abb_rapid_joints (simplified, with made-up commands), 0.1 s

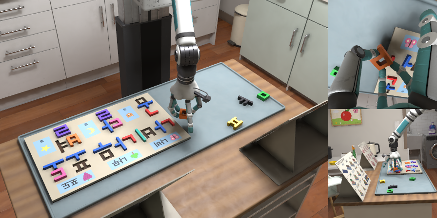R joints 16 59 78 1 43 107, 663 -173 879, 0 1 -100, -56 -83 0, 38, tips 0 -27 147, 103 -34 137, 16 22 146, -15 21 146, -102 -33 138. Torso joints 785. Base. Camera 1476 -678 1698, -68 35 -65, 45 89 1
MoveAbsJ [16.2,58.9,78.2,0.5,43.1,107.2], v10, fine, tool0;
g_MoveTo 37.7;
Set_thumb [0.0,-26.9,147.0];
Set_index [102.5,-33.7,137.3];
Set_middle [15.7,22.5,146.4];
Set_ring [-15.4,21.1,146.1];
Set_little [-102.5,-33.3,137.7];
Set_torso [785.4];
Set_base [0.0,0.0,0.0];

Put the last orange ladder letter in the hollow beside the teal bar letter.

MoveAbsJ [21.8,60.8,74.6,-0.1,44.8,124.5], v400, fine, tool0;
g_MoveTo 22.8;
Set_thumb [0.0,-23.4,145.1];
Set_index [102.2,-33.6,137.5];
Set_middle [15.7,20.7,145.8];
Set_ring [-15.0,17.6,144.8];
Set_little [-102.3,-33.3,137.8];
